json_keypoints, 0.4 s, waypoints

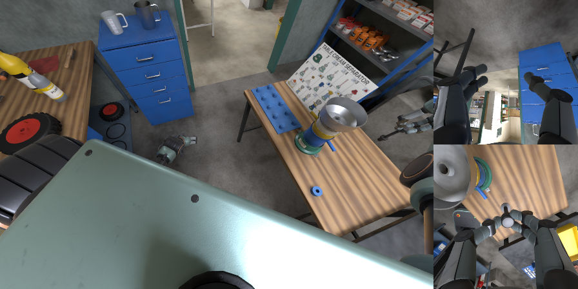R 628 -497 349, 0 -2 -100, 18 -98 2, 12, tips 0 -14 144, 12 15 146, -12 16 146. L 449 346 16, 58 16 -80, -26 97 0, 63, tips 0 41 146, 12 -39 147, -12 -39 147. Base. Camera 113 22 784, 42 17 -89, 37 -93 0
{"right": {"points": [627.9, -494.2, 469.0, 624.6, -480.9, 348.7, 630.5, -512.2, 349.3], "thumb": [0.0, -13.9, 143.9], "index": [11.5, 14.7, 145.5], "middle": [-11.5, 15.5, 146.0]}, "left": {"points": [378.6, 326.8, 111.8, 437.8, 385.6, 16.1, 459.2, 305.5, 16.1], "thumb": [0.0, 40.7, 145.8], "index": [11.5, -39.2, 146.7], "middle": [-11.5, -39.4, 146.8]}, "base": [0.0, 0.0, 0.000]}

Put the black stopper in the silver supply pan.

{"right": {"points": [663.8, -420.0, 535.4, 662.4, -413.9, 415.1, 666.7, -433.5, 415.8], "thumb": [0.0, 4.1, 135.9], "index": [11.5, 0.8, 140.5], "middle": [-11.5, -1.4, 139.0]}, "left": {"points": [378.3, 327.0, 112.0, 437.4, 385.9, 16.2, 458.9, 305.4, 16.2], "thumb": [0.0, 40.9, 145.8], "index": [11.5, -39.6, 146.7], "middle": [-11.5, -39.7, 146.9]}, "base": [0.1, -0.1, 0.000]}
